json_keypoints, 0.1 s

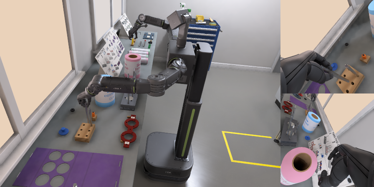R 444 -419 1136, 0 0 -100, 70 71 0, 20, tips 14 16 91, 14 61 91, 5 36 62, -9 33 56, -18 33 50. L 573 476 1033, 0 0 -100, -97 26 0, 4, tips 12 -31 104, 20 -48 105, 5 -47 106, -8 -35 49, -18 -35 43. Base. Camera 191 1368 1735, 7 -83 -55, -99 -12 5
{"right": {"points": [443.5, -418.1, 1255.9, 429.8, -432.9, 1135.9, 457.8, -404.5, 1135.9], "thumb": [13.8, 16.4, 90.5], "index": [13.9, 61.4, 91.3], "middle": [5.4, 36.5, 62.3], "ring": [-8.6, 33.4, 55.6], "little": [-18.2, 32.9, 49.8]}, "left": {"points": [573.1, 476.6, 1153.3, 561.6, 479.6, 1033.2, 585.1, 473.4, 1033.3], "thumb": [12.3, -30.7, 104.5], "index": [19.7, -48.1, 105.1], "middle": [4.8, -47.1, 105.7], "ring": [-8.2, -34.8, 48.6], "little": [-18.3, -35.0, 43.4]}, "base": [0.0, 0.0, 0.000]}

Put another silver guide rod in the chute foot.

{"right": {"points": [443.6, -418.2, 1255.8, 429.7, -433.2, 1135.9, 458.1, -404.4, 1135.8], "thumb": [13.4, 15.7, 90.4], "index": [13.5, 61.5, 91.0], "middle": [5.4, 36.5, 61.8], "ring": [-8.7, 34.0, 54.8], "little": [-18.0, 32.9, 49.8]}, "left": {"points": [573.1, 475.9, 1219.3, 563.4, 478.3, 1099.3, 582.7, 473.2, 1099.3], "thumb": [12.5, -41.0, 101.0], "index": [19.0, -44.1, 103.8], "middle": [4.7, -42.2, 103.2], "ring": [-8.2, -35.1, 47.8], "little": [-18.1, -35.1, 43.3]}}
